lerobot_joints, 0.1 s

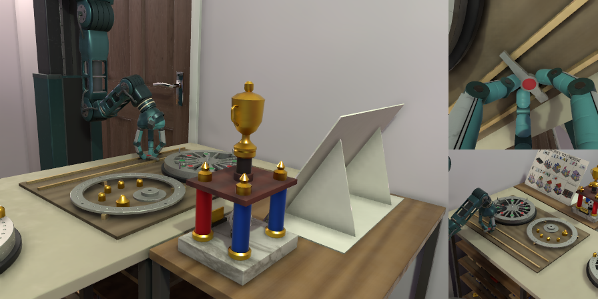R joints 4 -10 133 14 -85 162, 359 6 29, 0 0 -100, -95 -31 0, 18, tips 0 -12 153, 23 13 154, -11 6 153. Torso joints 637. Base. Camera 1260 -828 353, -56 79 -24, 81 59 5
{"j1.pos": 4.2, "j2.pos": -10.3, "j3.pos": 132.7, "j4.pos": 13.9, "j5.pos": -84.8, "j6.pos": 161.5, "grip.pos": 12, "thumb_x.pos": 0.0, "thumb_y.pos": -12.3, "thumb_z.pos": 153.4, "index_x.pos": 23.4, "index_y.pos": 13.5, "index_z.pos": 154.0, "middle_x.pos": -10.8, "middle_y.pos": 6.2, "middle_z.pos": 152.9, "t1.pos": 636.7, "forward.pos": 0.0, "left.pos": 0.0, "turn_left.pos": 0.0}

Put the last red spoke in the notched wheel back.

{"j1.pos": 4.2, "j2.pos": -10.4, "j3.pos": 132.5, "j4.pos": 13.9, "j5.pos": -84.6, "j6.pos": 161.5, "grip.pos": 2, "thumb_x.pos": 0.0, "thumb_y.pos": -8.8, "thumb_z.pos": 152.0, "index_x.pos": 17.8, "index_y.pos": 10.3, "index_z.pos": 152.4, "middle_x.pos": -8.2, "middle_y.pos": 4.5, "middle_z.pos": 151.1, "t1.pos": 636.6, "forward.pos": 0.0, "left.pos": 0.0, "turn_left.pos": 0.0}
